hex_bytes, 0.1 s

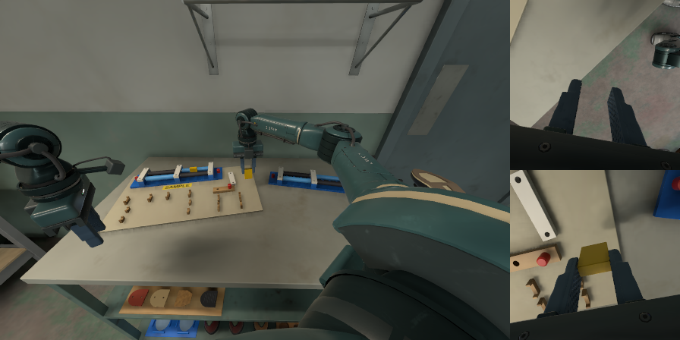R -27 390 572, 0 100 0, 99 0 15, 31. L -338 316 223, -1 100 0, 51 0 -86, 30. Base. Head -40 34. Camera 1287, 0 56 83, 100 0 0

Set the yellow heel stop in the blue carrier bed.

7ED90F7C58027F884CFFF800800800800800800B99800800800800800
